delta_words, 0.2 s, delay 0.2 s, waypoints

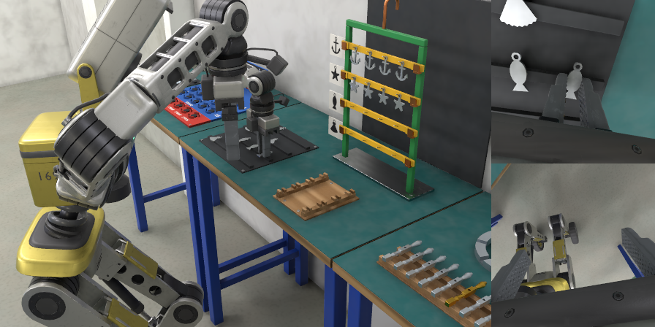R -45 411 889, 0 100 0, 4 0 -100, 110. L 16 726 1468, 0 100 0, 46 0 -89, 16. Base. Camera 1530, -2 46 89, 100 5 0

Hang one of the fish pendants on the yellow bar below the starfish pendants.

R right 1 away 1 L right 20 up 40 near 20 tipaway 0 close 5 B500500500
